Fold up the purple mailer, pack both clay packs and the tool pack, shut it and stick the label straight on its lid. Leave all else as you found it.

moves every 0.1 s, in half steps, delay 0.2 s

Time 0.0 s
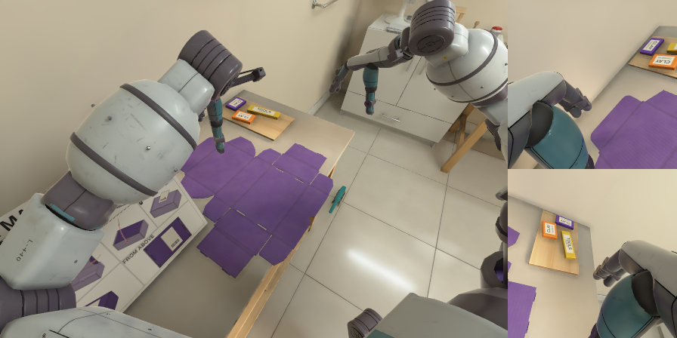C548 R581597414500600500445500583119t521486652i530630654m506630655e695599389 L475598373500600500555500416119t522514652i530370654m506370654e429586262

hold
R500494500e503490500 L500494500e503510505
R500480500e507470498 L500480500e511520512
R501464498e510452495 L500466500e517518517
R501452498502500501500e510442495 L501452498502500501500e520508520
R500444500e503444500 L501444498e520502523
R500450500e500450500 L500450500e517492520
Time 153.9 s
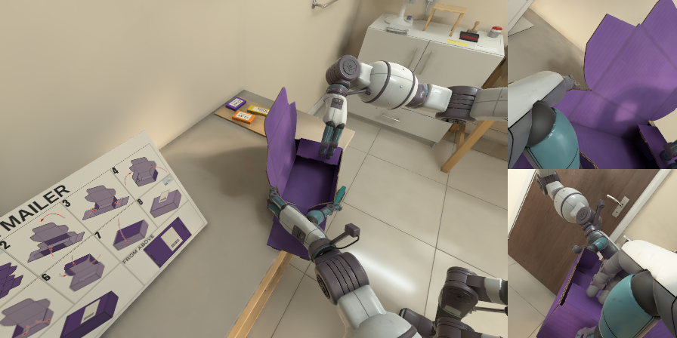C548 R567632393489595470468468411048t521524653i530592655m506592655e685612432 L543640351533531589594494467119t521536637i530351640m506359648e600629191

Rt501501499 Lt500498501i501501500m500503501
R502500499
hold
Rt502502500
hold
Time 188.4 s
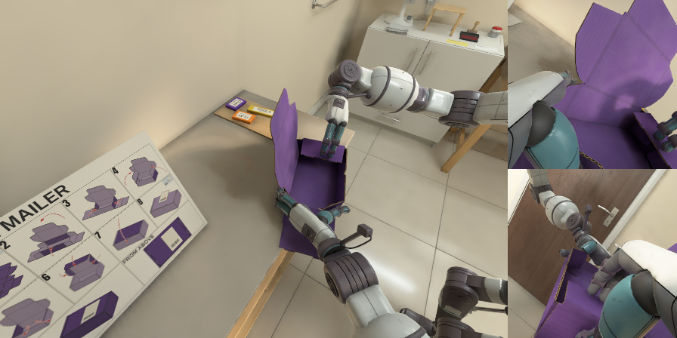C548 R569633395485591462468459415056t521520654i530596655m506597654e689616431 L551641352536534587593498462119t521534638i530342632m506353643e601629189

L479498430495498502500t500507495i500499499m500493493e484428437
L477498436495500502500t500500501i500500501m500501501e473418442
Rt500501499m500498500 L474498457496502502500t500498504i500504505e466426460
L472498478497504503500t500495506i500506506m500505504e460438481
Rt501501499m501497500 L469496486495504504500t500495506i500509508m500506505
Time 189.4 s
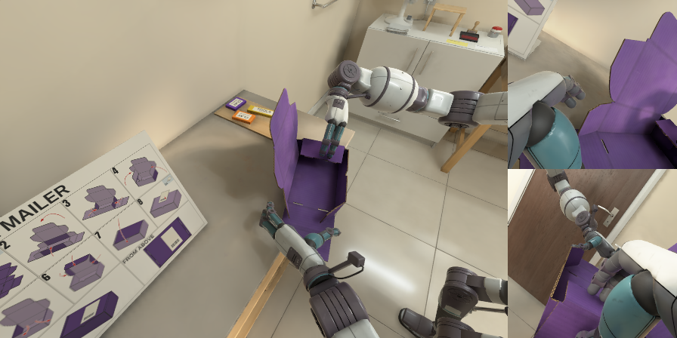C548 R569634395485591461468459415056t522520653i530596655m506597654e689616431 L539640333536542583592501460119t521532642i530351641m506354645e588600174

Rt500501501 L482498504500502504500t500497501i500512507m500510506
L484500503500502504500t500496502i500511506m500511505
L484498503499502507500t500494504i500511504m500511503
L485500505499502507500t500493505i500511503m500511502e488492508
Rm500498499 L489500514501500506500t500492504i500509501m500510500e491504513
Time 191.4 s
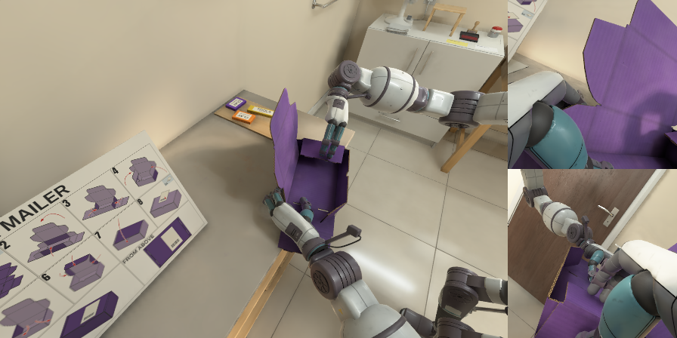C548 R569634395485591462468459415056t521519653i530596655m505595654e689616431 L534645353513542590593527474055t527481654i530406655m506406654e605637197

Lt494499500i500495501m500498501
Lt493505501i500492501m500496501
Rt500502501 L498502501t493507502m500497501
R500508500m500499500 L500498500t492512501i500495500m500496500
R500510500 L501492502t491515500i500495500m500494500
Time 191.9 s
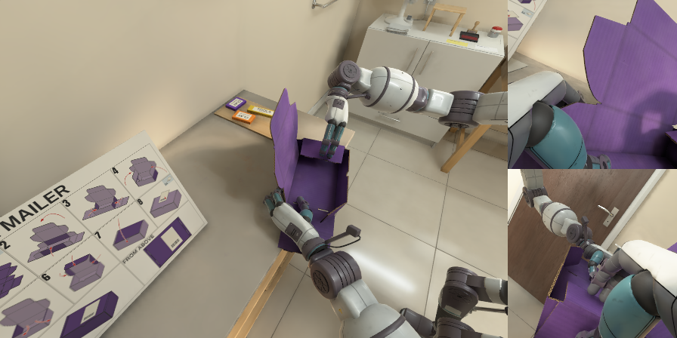C548 R569634395485591461468459415056t521520653i530596655m506596655e689616431 L534645354512542590593527474045t526473652i530407654m506407654e606637198

R500512500t500501500 L501486502t491516500m500495500
R499514498 L501484497t493508500i500503500m500502500
L489482467492500488500t495503500
L477482436485498476500t500499500i500501500m500501500
Rt500500499 L469482428482500471500t504493500i500502500m500502500
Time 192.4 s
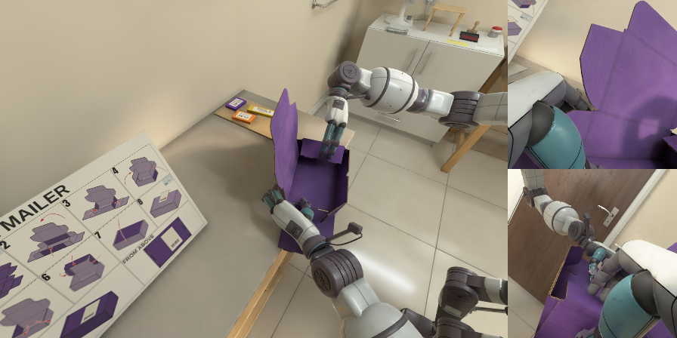C548 R569634395485591461468458415056t521521654i530596655m506597654e689616431 L534642354512543590593527474064t518487653i530402654m506402654e605637198

L470488439481502467500t505489500i500505500m500505500
L468490453479502468500t504488500i500509500m500509500
Rm500498500 L467494462477504469500t502489500i500510500m500505500
L468494464479504468500t501489500i500510500m500506500
R500510500 L464494464480504470500t500490500i500504500m500506500
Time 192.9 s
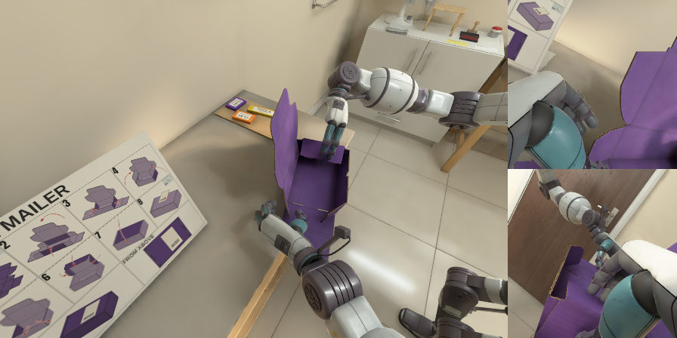C548 R569635395485591461468458415056t521520653i530596655m506597654e689616431 L528639337524552582596497473047t521477653i530410654m506409654e592615183

L449500484486504478500t500489500i500504500m500509500
Rm499497501 L433508513490502487500t500496500i500503500m500505500
L454512554t500499499m500501500
Rm500497501 L489506582t500502500m500501500
L530498561t500501500m500501500
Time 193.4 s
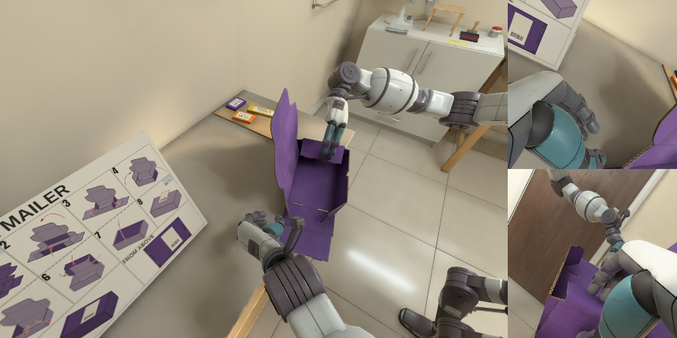C548 R569635395485591461468458415056t521520653i530596655m506597654e690616431 L516639332539556573592471473022t522462654i530419654m506420654e580604186

Rt501501501 L558494522501498502500
L565494512510496498500
Rt500500501m500496500 L558498526522494494500
L544504548525492493500
Rt500501500 L532508565527492492500
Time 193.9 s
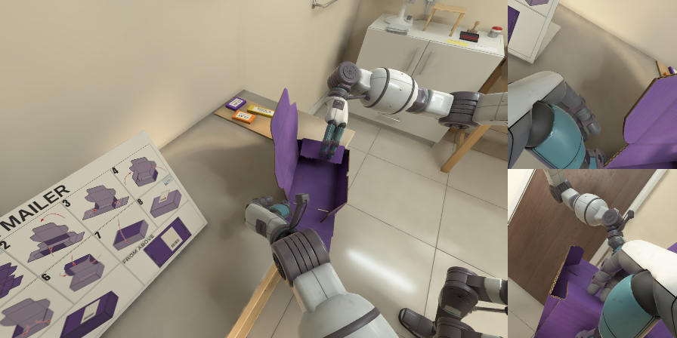C548 R569635395485591461469458415056t521520653i530596655m506597655e689616431 L522638343539555574592471473022t521463653i530421654m506421654e580611194

Rt500501499 L526508572527492492500t500501500
L522510567524492491500t501502500
L514506544515494495500
hold
hold
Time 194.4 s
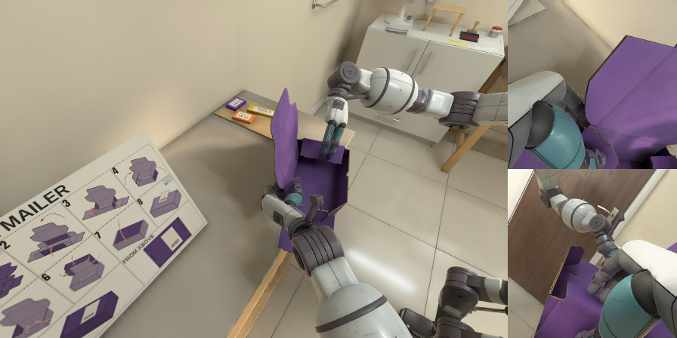C548 R569635395485591461468458415056t521520653i530596655m506596655e689616431 L533638360537532587591470472023t521464653i530421654m506421654e588627202

L498500495t501501500i500498500m500498500
L487498466490504502500t500505500i500494500m500494500
Rm500497499 L473494431478506506500t500506500
Rm500496499 L466488412477508506500
L473488413481508507500t500501500e477420431
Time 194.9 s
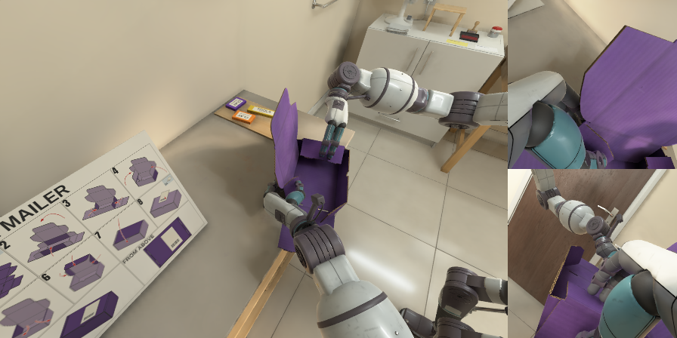C548 R569635395485591461468458415056t521520653i530596655m506596655e690616431 L533639361536530588592471473026t522466653i530420654m506420654e589627202

L497482440497508512500t500499500e497442440
L523478468513510518500t499500500i500498500m500498500
Rm500497500 L542476485523514522500t500504500i500495500m500495500
L547474492525514526500t500507500i500492500m500492500
L549474497525514526500t500510500i500490500m500490500
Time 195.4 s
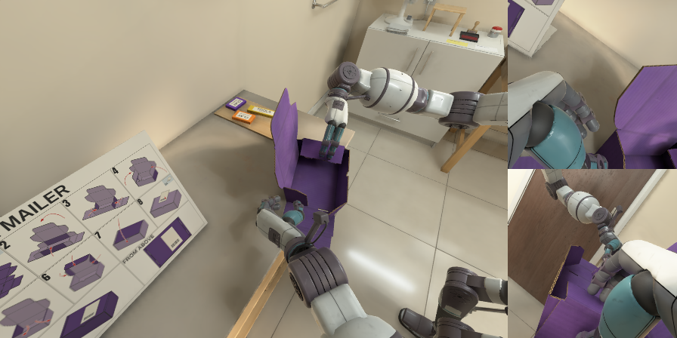C548 R569635395485591461468458415056t521519653i530596655m506596654e689616431 L530635341538543582593479469035t521470653i530414654m506414654e586611185

Rt501501501 L547474498524514524500t500511500i500489500m500489500
L540478501521510517500t500512500i500489500m500489500
Rm500496501 L530484504513504509500t500511500i500489500m500489500
L527488510508500503500t500511500i500489500m500489500
L524488513506498499500t500511500i500489500m500489500e507510501
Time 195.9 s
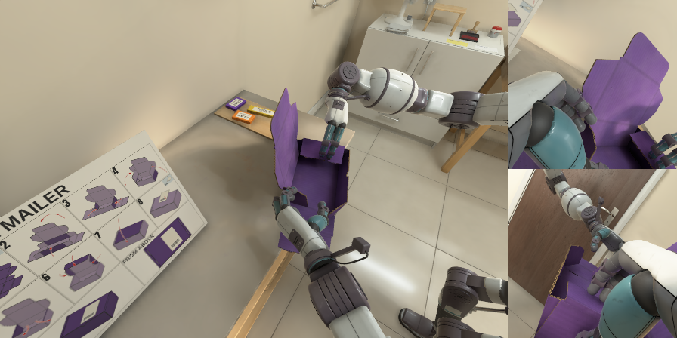C548 R569635395485591461468458415056t521519653i530596655m506596654e689616431 L542628339539535585590505456061t521482653i530401654m506401655e589605177

L524490513505498498500t500511500i500489500m500489500e515524504
Rm501497500 L523488512505498498500t500511500i500490500m500489500e527540507
Rt500502499 L520490511504496498500t500511500i500490500m500489500e536552512
Rm501497499 L520490511504496498500t501511499m500490500e540554515
Rm500497499 L518494511504496498500t501510498i500490498m500490499e538550516
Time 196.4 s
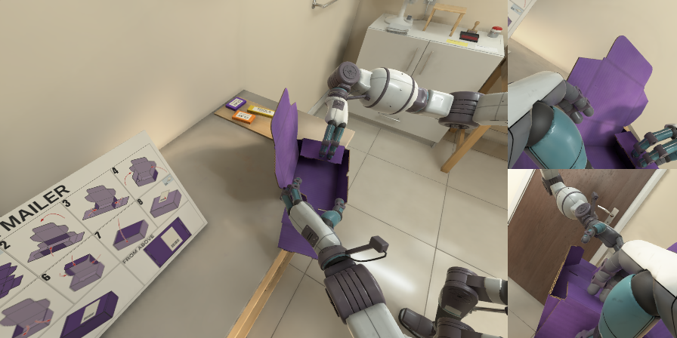C548 R569635395485591461468458415056t522519654i530596655m506596655e690616431 L549624342538530588590510458100t521502653i530381655m506382655e594611177

L517498512504496500500t500511496i500489496m500489497e531542514
L517502512505498502500t500511494i500488494m500489495e526534514
L516508510503498503500t500511493i500487492m500489493e524530513
L514510511504498505500t500507495i500493495m500493495e521526512
L515510513504498505500
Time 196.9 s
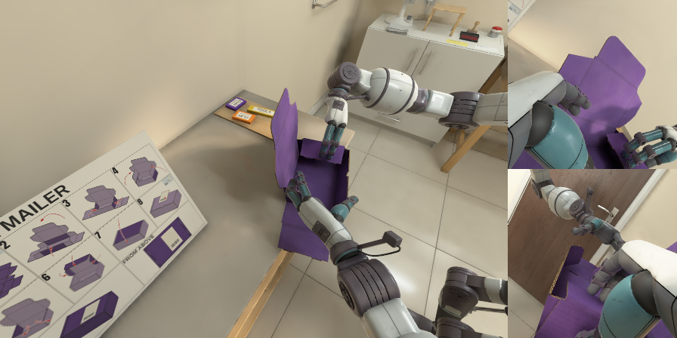C548 R569635395485591461468458415056t521520653i530596655m506596654e690616431 L554622345535527590592511461119t521520649i530365651m506364652e603623181

Rt500501500 L514518516508500512500
L512532517511500524500t500500499
L506528513508498523500
hold
hold
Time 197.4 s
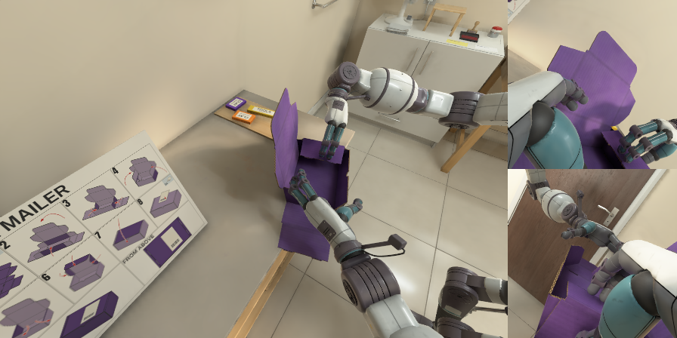C548 R569635395485591461468458415056t521520653i530596655m506596654e689616431 L558627349531525592590524463119t521526645i530358646m506357647e607628184

hold
hold
Rm500496501 L493506494498500490500
L489512490493500481500
L492514493494500483500
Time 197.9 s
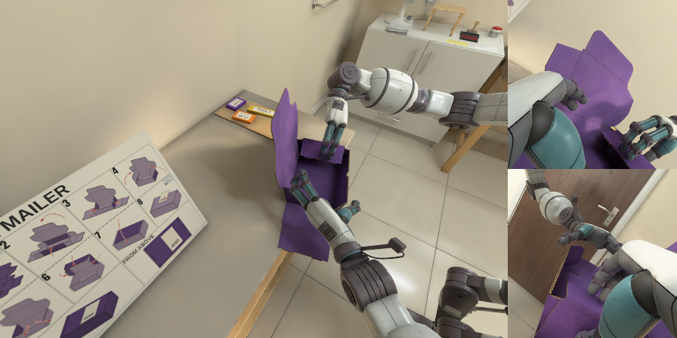C548 R569635395485591461468458415056t521520653i530596655m506596654e689616431 L558628350529524592589527464119t522526645i530358646m506357647e607629185

Rm500497500 L499512498495500489500
R501506502496500500500 L500508500497500493500
R502504504491500500500
R502502504487500501500 L498502501500500500500
R502500504488500503500m500498499 L500502500
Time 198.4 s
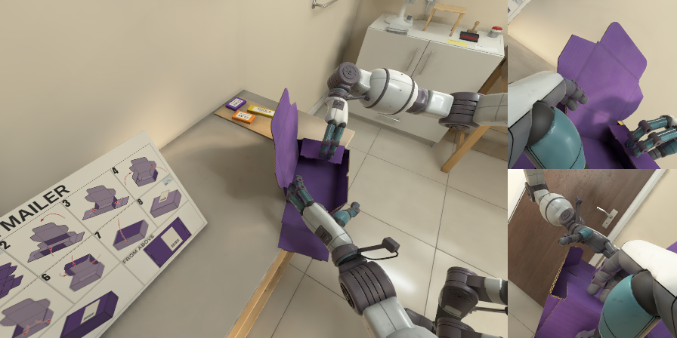C548 R569635395484590459469456416056t521520653i530596655m506596655e690617430 L557631348532525591592515463119t522526645i530358646m506357647e608629184

R501498502492500502500 L504502498
R500500500496500500500 L508502498
R500502500496500500500e501498502 L510504498500500500500m499501501
Rm500501500 L510504498
R501500502498500501500 L508504498500500500500m499502501
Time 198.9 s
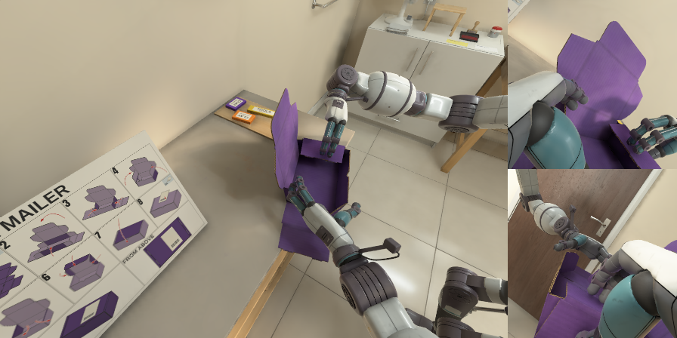C548 R569634395483586452469449419055t521520653i530596655m506594654e690619429 L557631348532525591592516463119t522526645i530358646m506357647e608629184

R500500500496500502500 L508504498m499503501
Rm500501500 L509506496
Rm500501500 L510506498m498504501
Rm500501500 L510506498
L512506497
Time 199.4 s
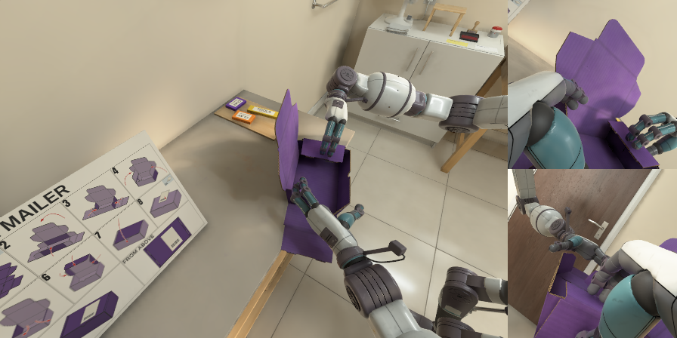C548 R569634396482585450470447421055t521520653i530596655m506595654e691619429 L560632347532525592592517464119t522526645i530358646m507356647e611630183

L512506497m497503501
Rt500501501 L510506498
Lm497503501
L503504501499500498500m497503501
Rt500502500
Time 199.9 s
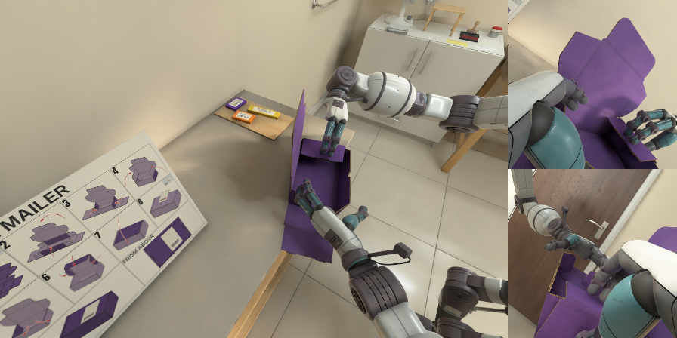C548 R569634396482585450470447421056t521520654i530596655m506596654e691619429 L562632346532525592591517463119t522526645i530358646m507357647e613631182

L500504500m497503501
Rt500502499
hold
Lt500499501i500501501m498503502
Lt500496503i500504503m499505504
Rt500501500 L500506500t500494504i500506504
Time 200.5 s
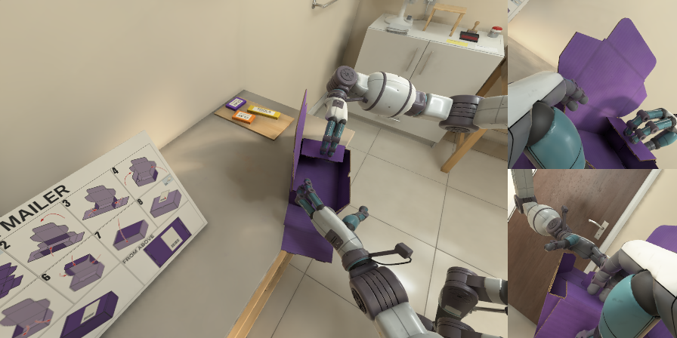C548 R569634396482585450470447421056t521520653i530596655m506596654e691619429 L563632346532525591591518463119t522526645i530358646m506358647e613631182

Lm500507503
L500508500t500494503i500506504m499509504
Lt500494503i500508504m499511504
Lt500494503i500507503m498506503
L501506502t500495502i500507502m498507502
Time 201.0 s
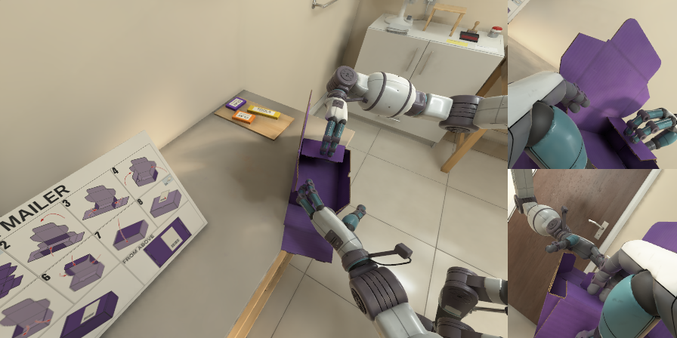C548 R569634396482585450470447421056t521520653i530596655m506596654e691619429 L563633346532525592591518464119t521520649i530364651m508363651e613631182

Lt500495501i500503501m497507501
Lt500496501i500502501
hold
Lm497505501
hold
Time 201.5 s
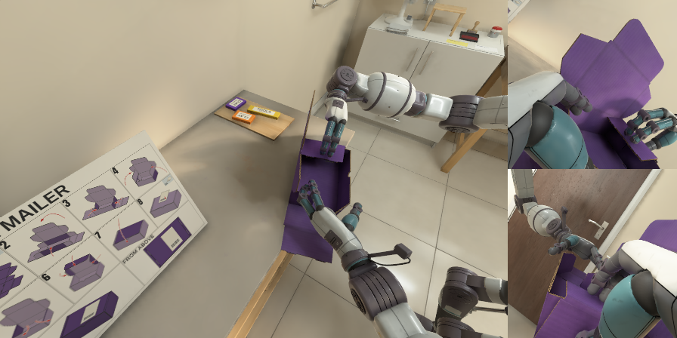C548 R569634396482585450470447421056t521520653i530596655m506596654e691619429 L562633346531525592591518464119t521511652i530373654m509367653e613631182

hold
L498506501t500497501i500503500m497508502
L495506502t500493501i500507500m497499500
L491506504t500490501i500509500
L491506504t500489500i500509500
L488506503t499500500i500499500m497503501
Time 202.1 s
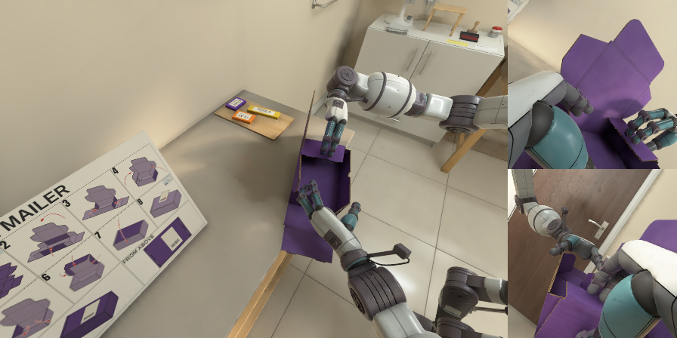C548 R569634395482585450470447421056t521520653i530596655m506596654e691619429 L562633347531525592591519464113t521507653i530378655m509369654e612631182

L488506503t500499501i500499501m497506502
L490506502t500498501
L492508502i500502500
hold
Lm496502501
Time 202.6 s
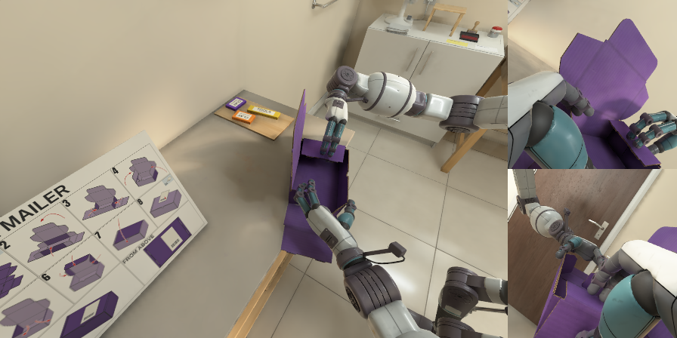C548 R569634395482585450470447421056t521520653i530596655m506596654e691619429 L560632347531525592591519464105t522501654i530382656m510370654e610630183

Rt500502500 Lt500497500i500501500m496503501
hold
hold
Li500501500m496504500
Lt500497500i500502500
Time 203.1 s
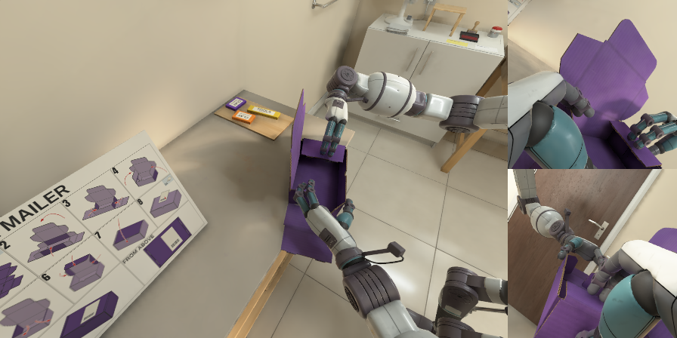C548 R569634395482585450470447421056t521520653i530596655m506596654e691619429 L559632347531525592591519464100t522498654i530385655m510370655e610629183

L500512500500500500500t500496500i500502500
Rt500502499 L500516500502500505500t500495500i500503500m496504501
L500516500503500507500t499495500i500503500m496505501
L500516500502500508500i500503500
L500516500502500508500t499496500i500503500m496505500
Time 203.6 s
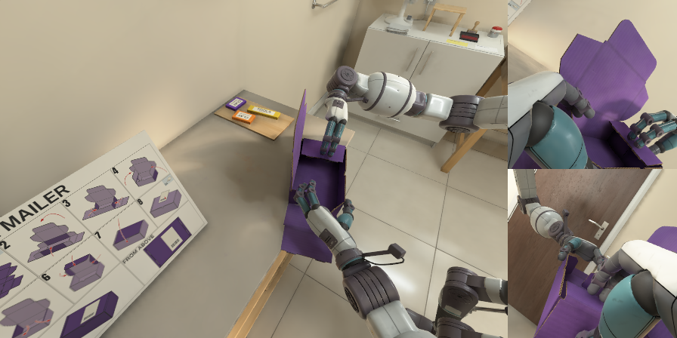C548 R569634395482585450470447421056t521520653i530596655m506596654e691619429 L559633347530525592590523464095t523495654i530387655m510372654e609629183

L500516500502502508500t499496500m496505500
Rt500502500 L498512501502502504500t499496500i500502500m497505500
Lt499495500i500502500m497505501
Rt500502501 Li500503500m497505501
Lt498495500
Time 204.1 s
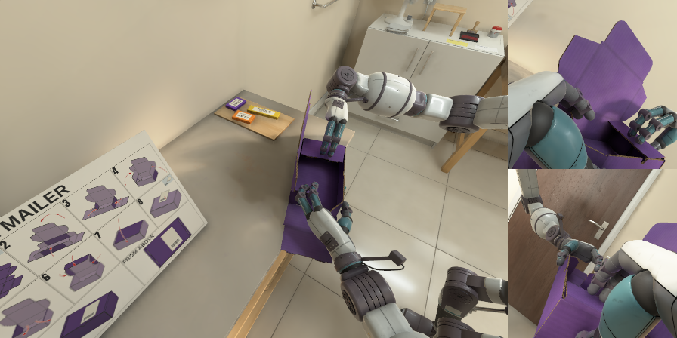C548 R569634395482585450470447421056t521520653i530596655m506596654e691619429 L560635347528525593587533465088t523492654i530391655m509376654e606626182

Lm497505500
Li500502500m497505500
L498508501498500496500t499496499
L495508502t499499499i500499499m498505500
L489506505t499505499i500493499
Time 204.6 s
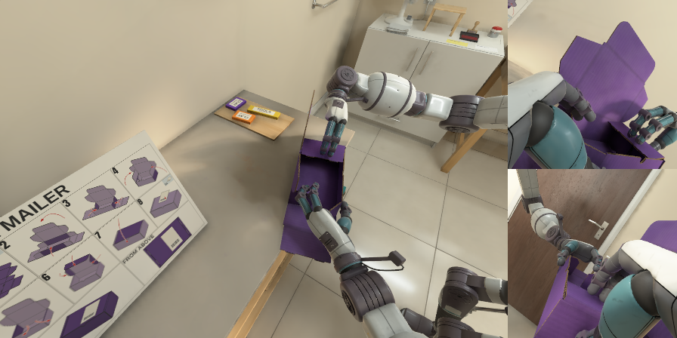C548 R569634396482585450470447421056t521520654i530596655m506596654e691619429 L560635347528525593587533465083t523490654i530394655m509379654e606626182

Lt498509499i500490499
Lt498508500i500492500m497504501
Rt501501499 Lt498506500
L498508501t499503500m497504500
Lm496504500
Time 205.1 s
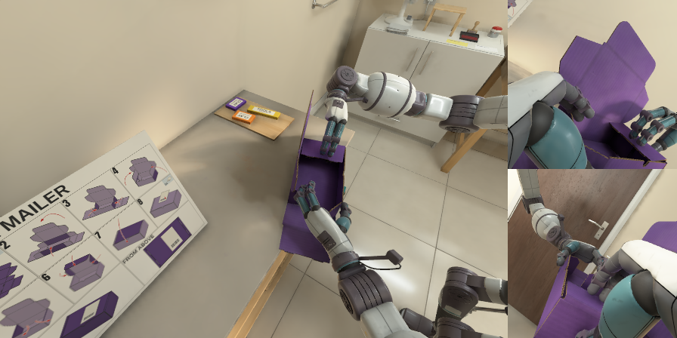C548 R569634395482585450470447421055t521520654i530596655m506596654e691619429 L558635348528525593587534465094t522499653i530386654m509382654e605625182

Rt500501500 Lt500499500i500501500m496501500
Lt500494500i500503500
Lt500492501i500504500m497501500
Rt500501500 Lt500494501i500502500
L495508502i500502500m497503500
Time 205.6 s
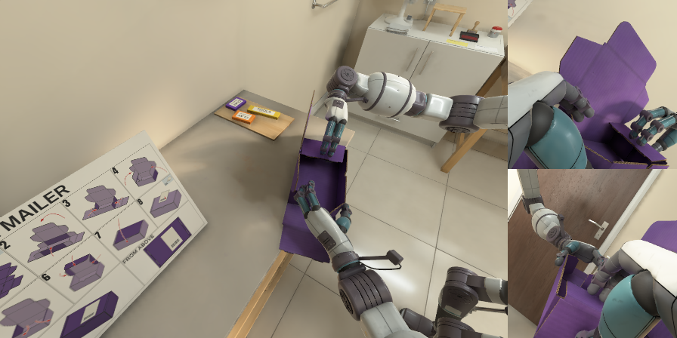C548 R569634395482585450470447421056t522520653i530596655m506596654e691619429 L558635348528525593587534465096t521501653i530386655m509382654e605625182

R498502501502500499500t499500500i500498500m500498500 L493508503t500498500i500501500
R499504498512498497500t500504500i500497500m500499500
R499508494523494492500t500506500i500496500m500498500 L494508501t500499500i500499500
R500508491528494489500
R500510491529494491500t501506500i500496500m500497500 Lt500499500
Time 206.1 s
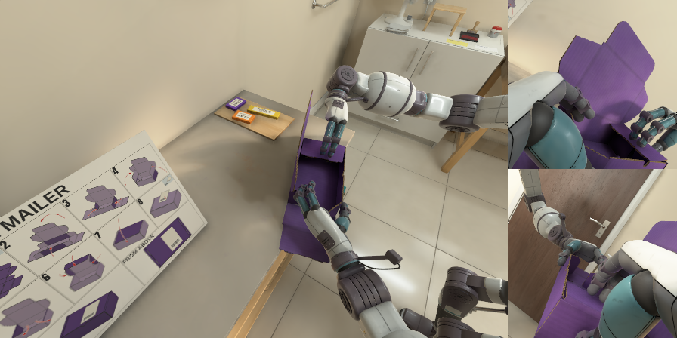C548 R569634395482586451470448420055t521520653i530595655m506595654e690618430 L558635348528525593587534465092t521498653i530389655m509382654e604625182

R502510490527492492500i500496499 L498508501
R503510492527494492500t501505499i500496499m500497499
R504512494531496490500t500505499i500497499m500497499
R505516496533498489500t500505499i500497500
R506520499529500491500t500504499i500497500m500498500
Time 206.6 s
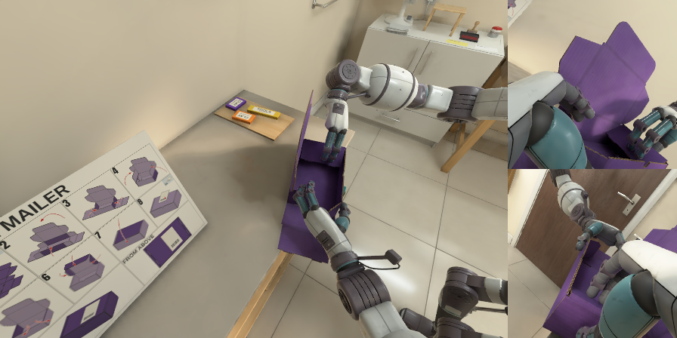C548 R571637394493597476472475407044t521526653i530590654m506592654e686611433 L558635348528525593587534465093t521498653i530388655m509382654e604625182

R509524505523500494500t501505500i500497500m500498501
R508520512514500496500t501505499i500496499m500498500
R506512513t500502500i500498500m500498500
R503502512i500498500m500498500
R502492508
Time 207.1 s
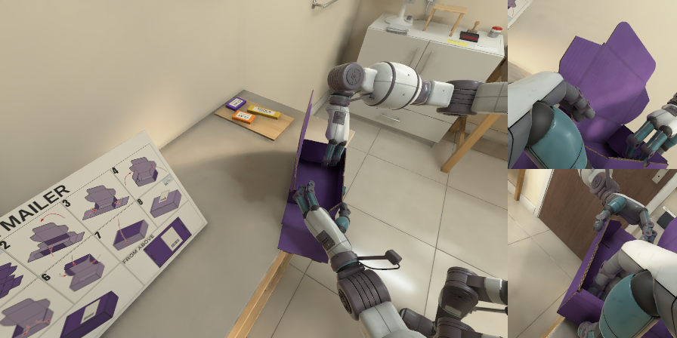C548 R573642395500600500472500404034t522533652i530586654m506588654e684607435 L558635348528525593587534465093t521498653i530388655m509382654e604625182

Rt500502500i500497500m500498500e501490506 Li500499500
R499498503t500503500i500496500
Rt500505499i500495499m500497499
Rt500505500i500494499m500497500
Rt500505500i500494499m500497500
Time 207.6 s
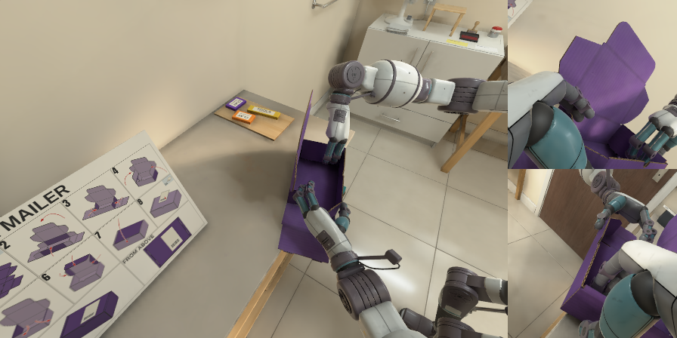C548 R574641397500600500472500404030t522535652i530585654m506586654e685606436 L558635348528525593587534465093t521498653i530387655m509382654e604625182

Rt500505499i500494499m500497500
Rt501506498i500493498m500496499
Rt501506498i500492498m500496499
Rt500505499m500496499
Rt500505499i500493498
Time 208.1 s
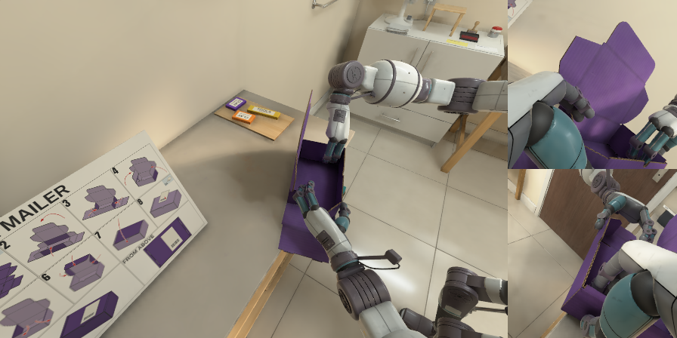C548 R574642397500600500472500404018t522543651i530581654m506582654e685606436 L558635348528525593587534465093t521498653i530387655m509382654e604625182

Rt500506499i500492499m500497500
Rt501507498i500491498m500496499
Rt501508498i500491498m500496499
Rt501510497i500490497m500495499
Rt501511497i500490497
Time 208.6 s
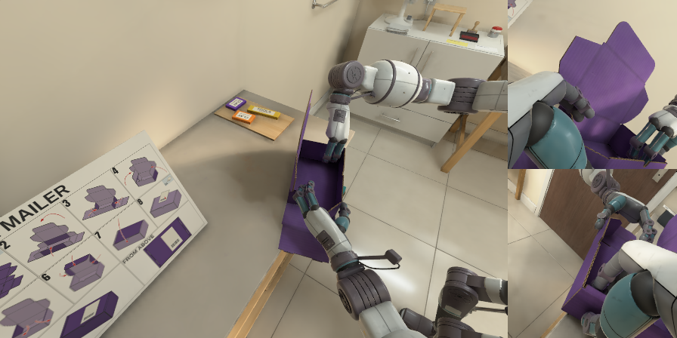C548 R574642397500600500472500404012t522545650i530577654m506579653e685606436 L558635348528525593587534465093t521498653i530387655m509382654e604625182

Rt501512497i500489497m500495499
Rt501513496i499488496m501495498
Rt501514495i499487496m501494498
Rt501516495i499486496m500493498
Rt502516494i500486495
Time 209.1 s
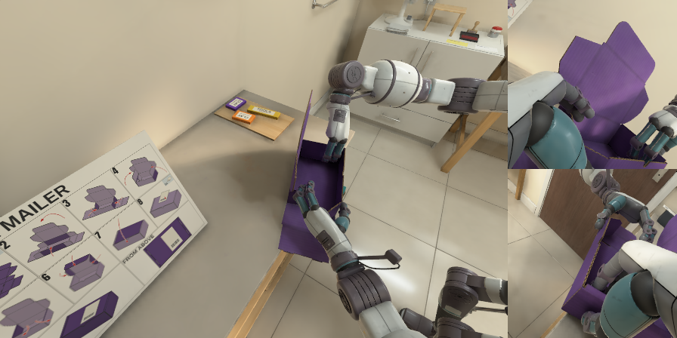C548 R574642397500600500472500404009t522547651i530576654m506577654e685606436 L558635348528525593587534465093t521498653i530387655m509382654e604625182

Rt502518494i500485495m500493498
Rt502519493i500484494m501492497
R498500501
Rt502521492i500483494m500492497
hold
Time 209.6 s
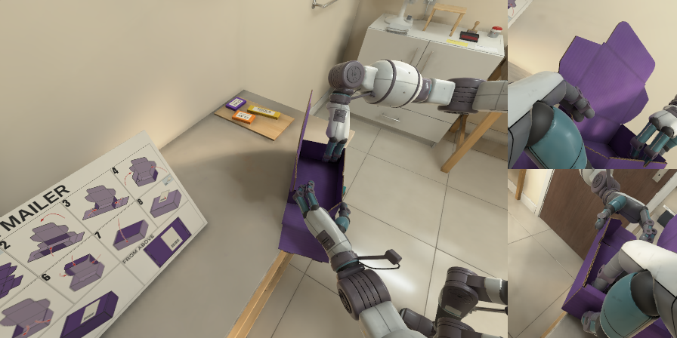C548 R574642397500600500472500404007t522547651i530575654m506576654e685606436 L558635348528525593587534465093t521498653i530387655m509382654e604625182

Rt502522491i499482493m500491496
Rt502523491i499481493
hold
L498506501t500501500i500499500m498501500
L500500500t500504500i500495500m498498500
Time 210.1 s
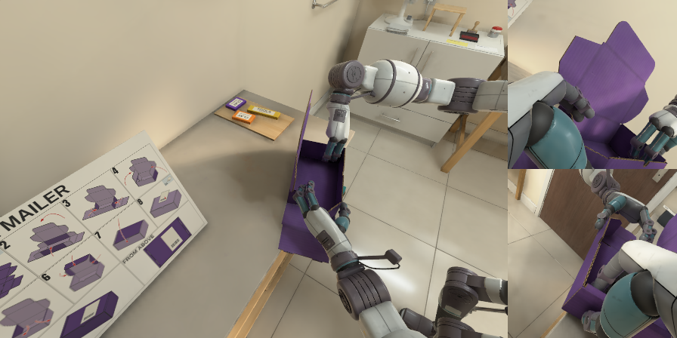C548 R574641397500600500472500404007t522548651i529574654m505575654e685606436 L558635348528525593587534465093t521498653i530387655m509382654e604625182

L502494499t500508500i500491500m498495500
R500500500 L504490498t500509500i500490500m498494501
L504486500i500494500m497495501
L504486500t500502500m498498500
L505466498492500502500t500498501i500501501m499501500
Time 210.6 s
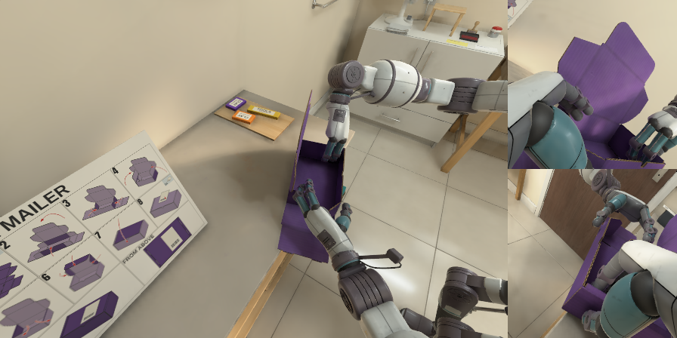C548 R573642397500600500472500404006t522548651i530574654m505575654e685606436 L558634347528526592588532464108t521506653i530378655m507378654e605626182

L506434493477498504500t500490502i500506501m500504500e541536512
R503500501500502500500 L506414493468498506500t500497500i500503500m500502500e522530519
R507500501500506500500 L504420498467500509500t500499499m500505500e476502520
R512502501500510500500 L500440513471508513500t500501499i500501499m500505500e434472519
R512504503500512500500 L496464530475516518500t500498499e410448519
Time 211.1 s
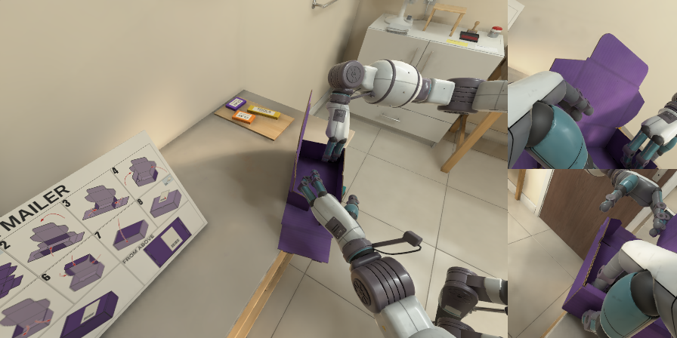C548 R574641397500600500472500404006t522548651i530574654m505575654e685606436 L560622346527539588587529461102t521502655i530381656m506378655e611631184

R513502505500514500500 L496482539478522519500t500496500i500506500m500505500e402440525
R517502503500516500500 L497488541480526518500t500496500i500504500m500505500e407442532
R519502502500518500500 L498486543480526518500t500495500i500506500m500505500e415450541
R520504504500518500500 L498484543481524520500m500505500
R517504503500516500500 L498486545481524520500t500494500i500504500m500505500
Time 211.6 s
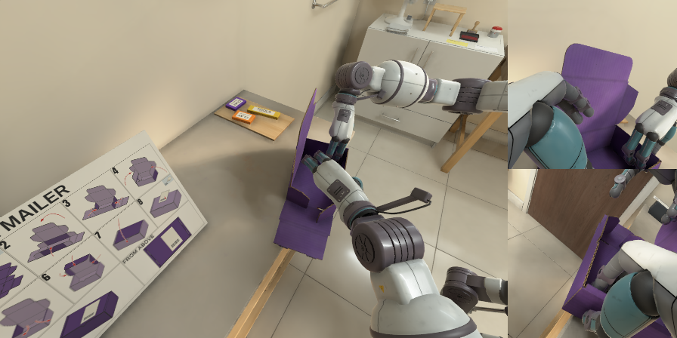C548 R577642398500600500461500408006t522549651i530574654m505575654e692607438 L560613353531562572576530442095t521500653i530385655m506386655e589620191

R514504502500514500500 L498488545480526518500i500504500m500505500
R513506500500514500500 L498486545480526518500t500494500i500507500m500505500
R512506501500512500500 L498486545480524518500t500496500i500504500m500505500
R510506502500508500500 L499488547480524518500t500494500i500504500m500505500
L499490547481524520500t500496500i500504500m500505500
